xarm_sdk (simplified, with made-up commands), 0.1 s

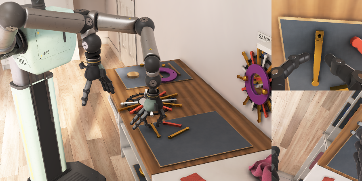R 479 -75 269, 0 0 -100, 0 100 0, 126, tips 0 -75 145, 23 74 147, 0 74 147, -23 74 147. L 583 179 36, 0 -3 -100, 58 81 -2, 24, tips 0 22 145, 23 -103 129, 0 -19 146, -23 -103 129. Base. Camera 1490 -1001 939, -59 68 -43, 77 63 -4
right.set_servo_cartesian([479.4, -74.9, 268.7, -179.9, -0.1, 180.0])
right.set_gripper_position(850)
right.move_thumb(0.0, -75.3, 145.1)
right.move_index(23.0, 73.6, 146.7)
right.move_middle(0.0, 73.6, 146.7)
right.move_ring(-23.0, 73.6, 146.7)
left.set_servo_cartesian([582.8, 178.7, 35.6, -178.7, 0.9, 144.5])
left.set_gripper_position(162)
left.move_thumb(0.0, 22.4, 144.6)
left.move_index(23.0, -102.8, 128.9)
left.move_middle(0.0, -19.3, 146.2)
left.move_ring(-23.0, -102.6, 129.1)
base.move(0.0, 0.0, 0.0)

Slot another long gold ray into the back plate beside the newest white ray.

right.set_servo_cartesian([479.4, -74.8, 268.7, -179.9, -0.1, 180.0])
left.set_servo_cartesian([583.0, 178.6, 26.6, -178.7, 0.9, 144.5])
left.set_gripper_position(102)
left.move_thumb(0.0, 16.4, 143.6)
left.move_index(23.0, -99.8, 131.9)
left.move_middle(0.0, -11.3, 144.2)
left.move_ring(-23.0, -99.6, 131.1)
